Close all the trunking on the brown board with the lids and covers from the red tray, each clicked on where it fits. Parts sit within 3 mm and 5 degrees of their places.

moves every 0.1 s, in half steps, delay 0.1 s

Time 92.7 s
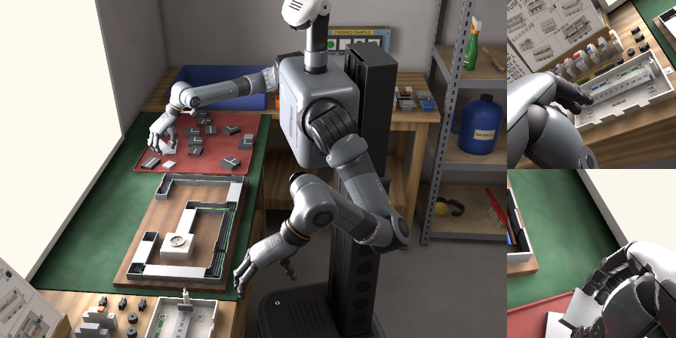C532 R408741661499600501416499446035t516518623i526569624m506570624r487541558e512691705 L498706454500600500599500517096t517513622i529394623m506393625r482393621e576713498

R563500411499424497500
R560500412498426499500
R560500412500426500500
R560500412500424500500
R560500414499424497500
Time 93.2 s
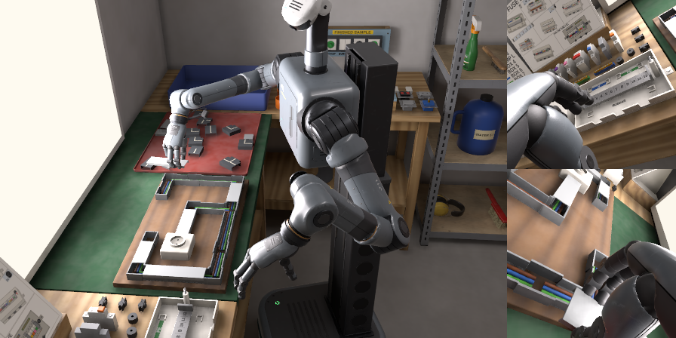C532 R426741635499600500476500403035t516518623i526569624m506570624r487542557e505689704 L498706454500600500599500517096t517513622i529394623m506393625r482393621e576713498

R560500412499426497500
R560500412500426500500
R561500410500426500500
R561498410501426498500
R564498409501426498500t505534490r500501499
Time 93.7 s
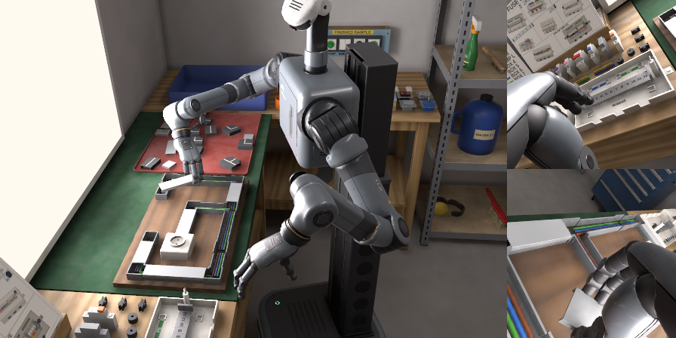C532 R443741611500600500544500410035t516518623i526569624m506570624r487542557e490695695 L498706454500600500599500517096t517513622i529394623m506393625r482393621e576713498

R566500406498426499500
R568500402498428499500
R569500400500430500500
R564504409500438500500
R555508423500450500500
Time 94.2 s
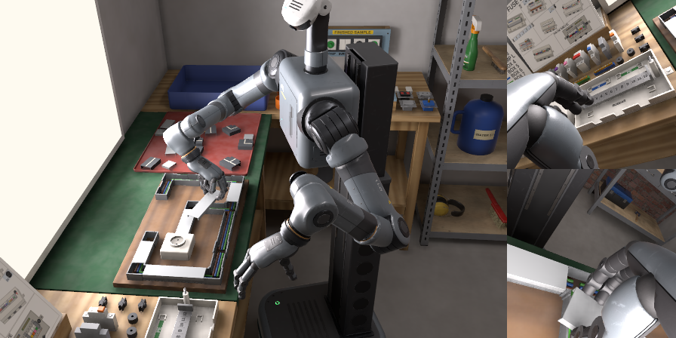C532 R458741588500600499589499454035t517518623i526569624m506570624r486543556e471701671 L498706454500600500599500517096t517513622i529394623m506393625r482393621e576713498

R544514439500466500500
R531520457500482500500
R519518476498492499500
R507508490
R501502498
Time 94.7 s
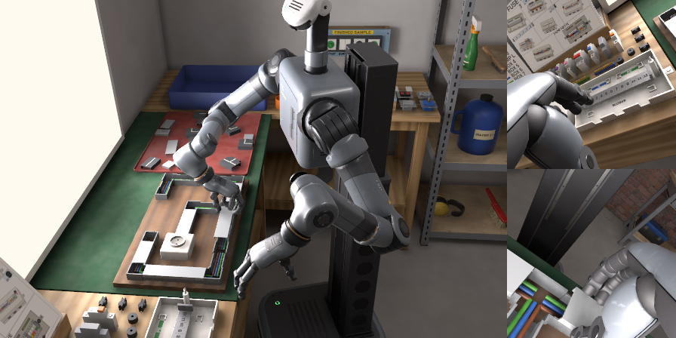C532 R470744570501600500599500487035t517518623i526569624m506570624r486543556e466703654 L498706454500600500599500517096t517513622i529394623m506393625r482393621e576713498

hold
hold
R498506504493502496500
R496512507488502492500
R496504507487500491500
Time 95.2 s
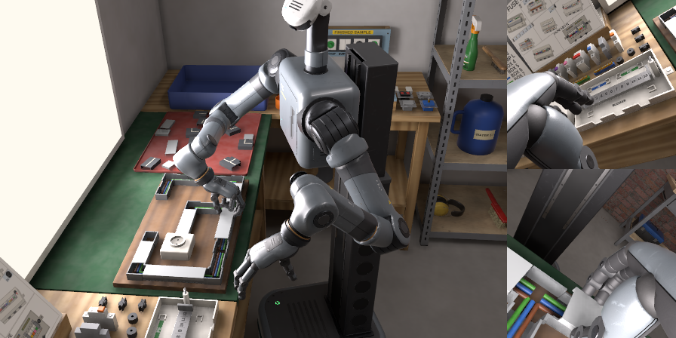C532 R471746570503600496599497487035t517518623i526569624m506570624r486543556e467704655 L498706454500600501599500517096t517513622i529394623m506393625r482393621e576713498

R496494503489500490500
R497500501
R499510502
R504510502
R507506504
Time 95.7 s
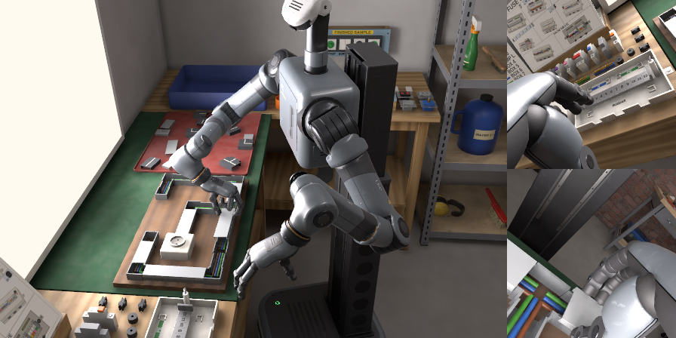C532 R470747571508599491599491487035t517518623i526569624m506569624r486543556e469705658 L498706454500600501599500517096t517513622i529394623m506393625r482393621e576713498

R505504503504500502500
R502504501506500505500
R501504498509500509500
R502504496507500513500
R501502498504500509500
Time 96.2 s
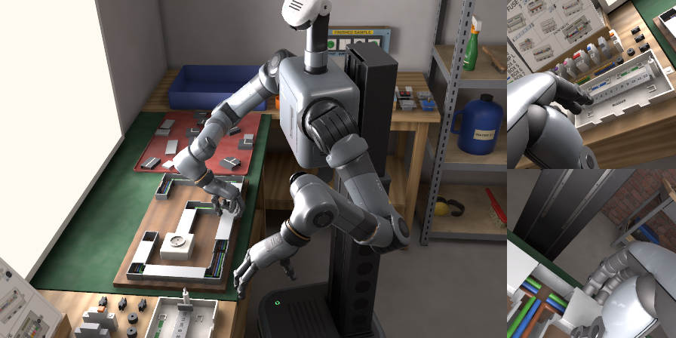C532 R471749571503600496599496487035t517518623i526569624m506570624r486543556e468705657 L498706454500600500599500517096t517513622i529394623m506393625r482393621e576713498

hold
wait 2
Rt502518497i499491498m500491497
Rt500499500i500499500m500499500
Ri500501500m500501500
Rt500499500i500502500m500502500
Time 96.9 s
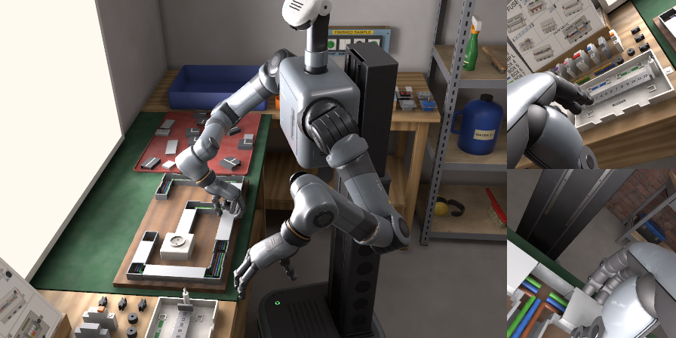C532 R471749571500600497599499487036t517517624i526570625m506570625r486543556e468704656 L498706454500600500599500517096t517513622i529394623m506393625r482393621e576713498

Rt500499500i500502500m500502500
Rt500498500i500502500m500502500
Rt500494500i501509500m500509500r500498504
Rt500496500r500499505
Rt500498500r500499505
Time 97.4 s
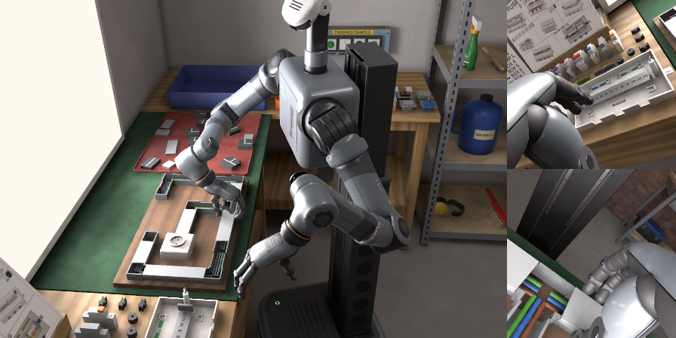C532 R471749571500600497599499487044t517514624i526574625m506575625r486543557e468704656 L498706454500600500599500517096t517513622i529394623m506393625r482393621e576713498

Rt500501500r500499506
R500496500r500499505
R502490501r500499504
R502480501r500499503
R500468500
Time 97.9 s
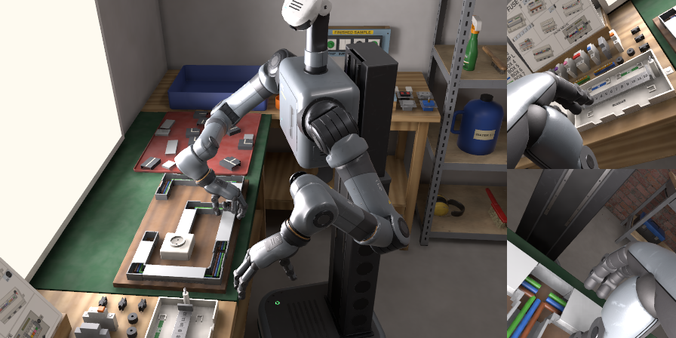C532 R471748571500600497599499487052t517512624i527581625m506581625r487541565e468704656 L498706454500600500599500517096t517513622i529394623m506393625r482393621e576713498

R493470492501500503500r500500501
R482484478503500508500
R473498469505500512500
R471502465505500512500
R471502465503500513500
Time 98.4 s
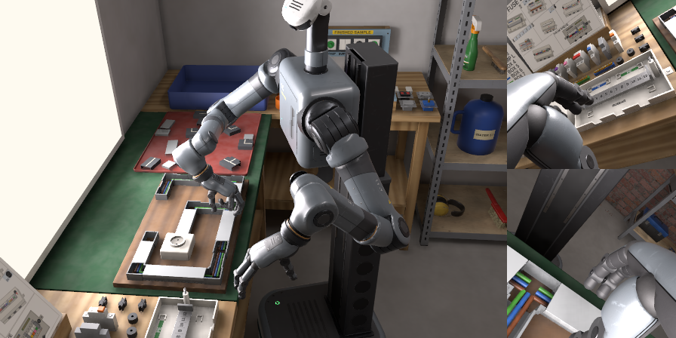C532 R468743567495600499599505487052t517512624i527581625m506581625r487540567e464701652 L498706454500600500599500517096t517513622i529394623m506393625r482393621e576713498

R471502465503500513500
R478506473504500511500
R490516488
R496526498
R500532500
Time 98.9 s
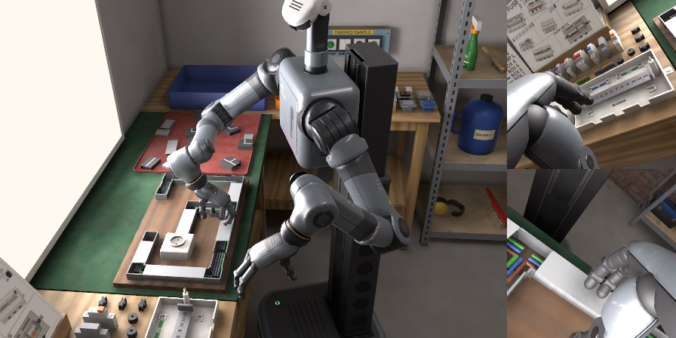C532 R461745560486599502598514487052t517512624i527581625m506581625r487540567e461699643 L498706454500600500599500517096t517513622i529394623m506393625r482393621e576713498

R500530500
R497532501
R495534502i500503501
Ri500505501m500504501
R493526501m500505501
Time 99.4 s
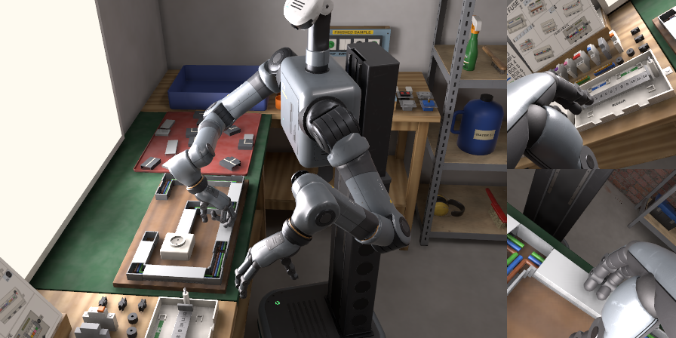C532 R462747559488599502599512488049t517512624i526577623m506578624r487540567e462700643 L498706454500600500599500517096t517513622i529394623m506393625r482393621e576713498

R495514502i501506502m500506502
R495502502i501507502m500506502
R496490503m500506502
R499486502i501506501m500505501
R500488500i500501500m500501500
